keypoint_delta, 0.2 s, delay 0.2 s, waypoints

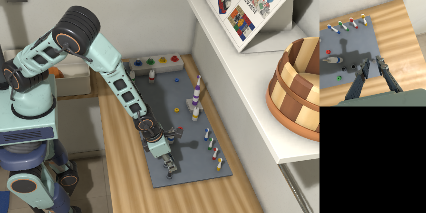R 108 1033 785, 39 92 9, 23 0 -97, 26. Base. Camera 1132, 4 69 72, 100 -6 0

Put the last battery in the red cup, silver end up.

R500505499500500499500500499 B499500500
